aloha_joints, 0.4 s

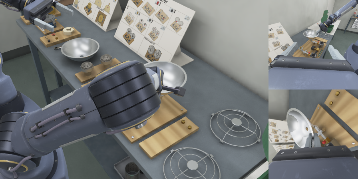R joints 39 36 46 115 109 -15 104, 522 -141 133, 52 41 -75, -56 -49 -67, 6. L joints 33 1 -9 123 59 78 42, 366 236 296, 48 -84 -26, -87 -48 -7, 110. Torso joints 570. Base. Camera 39 -691 765, 44 62 -65, 81 -58 -1
[0.575, 0.012, -0.153, 2.144, 1.038, 1.364, 0.734, 1.00, 0.676, 0.633, 0.804, 2.013, 1.895, -0.264, 1.821, 0.06, 0.570, 0.000, 0.000, 0.000]

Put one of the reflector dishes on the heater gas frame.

[0.575, 0.012, -0.153, 2.144, 1.038, 1.364, 0.734, 1.00, 0.667, 0.654, 0.795, 1.999, 1.898, -0.283, 1.812, 0.00, 0.570, 0.000, 0.000, 0.000]
